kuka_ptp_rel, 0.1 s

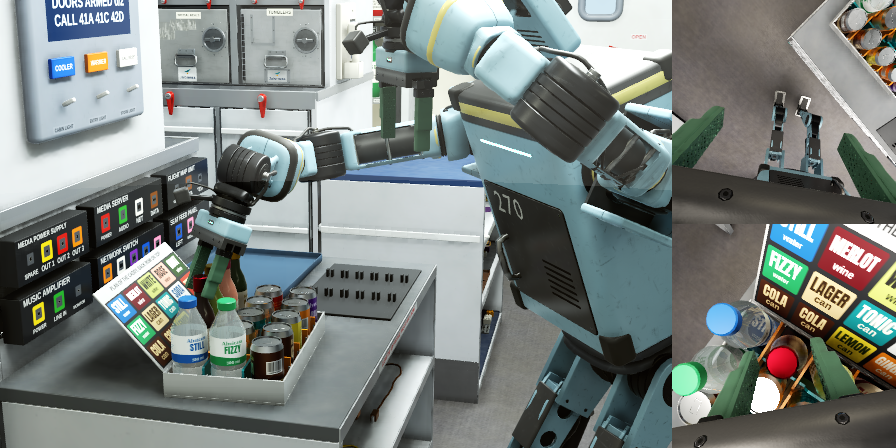R joints 99 24 -76 79 -118 77 39, 648 -108 157, 41 11 -91, 26 -97 0, 50. L joints 135 35 -72 101 118 -115 76, 401 163 435, 0 0 -100, 0 -100 0, 110. Torso joints 454. Base. Camera 916 1370 639, -31 -92 -25, -95 32 0

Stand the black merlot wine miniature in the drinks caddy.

R: PTP_REL {A1 0.67, A2 -0.01, A3 0.34, A4 0.08, A5 0.49, A6 0.75, A7 -0.09}
R: GRIP(90.3)
